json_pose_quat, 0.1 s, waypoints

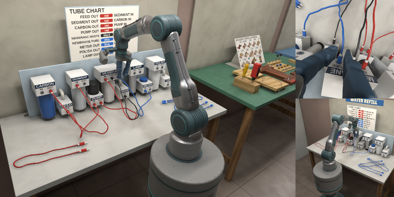R 596 151 230, 7 2 -100, -20 98 1, 21. Base. Camera -648 506 796, 80 -35 -49, -37 -93 6
{"arm": {"position": [0.596, 0.151, 0.230], "rotation": [0.034, -0.103, 0.994, 0.009], "gripper": 0.021}, "base": [0.000, 0.000, 0.000]}

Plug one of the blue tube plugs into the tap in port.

{"arm": {"position": [0.527, 0.114, 0.240], "rotation": [0.041, -0.046, 0.998, 0.029], "gripper": 0.032}, "base": [0.000, -0.001, 0.000]}
